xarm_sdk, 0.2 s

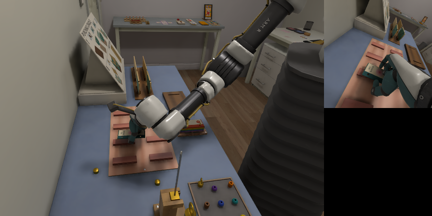R 330 -559 801, 15 -22 -96, -82 -57 0, 26, tips 16 19 106, 16 76 108, 6 44 71, -10 40 63, -22 40 57. Base. Camera 764 -205 1310, -73 -39 -57, -50 86 5
arm.set_servo_cartesian([330.0, -559.3, 800.7, -179.9, -15.6, -55.5])
arm.set_gripper_position(227)
arm.move_thumb(16.0, 19.0, 106.3)
arm.move_index(16.1, 75.6, 108.2)
arm.move_middle(6.2, 43.7, 70.8)
arm.move_ring(-9.8, 40.3, 62.7)
arm.move_little(-21.5, 39.9, 57.0)
base.move(0.0, 0.0, 0.0)

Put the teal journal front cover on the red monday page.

arm.set_servo_cartesian([295.4, -531.4, 819.5, -180.0, -15.5, -54.5])
arm.set_gripper_position(207)
arm.move_thumb(15.9, 19.8, 105.9)
arm.move_index(16.2, 73.3, 107.7)
arm.move_middle(6.2, 43.8, 70.9)
arm.move_ring(-9.8, 40.3, 63.3)
arm.move_little(-21.2, 39.9, 57.0)
base.move(-0.2, 0.0, 0.0)
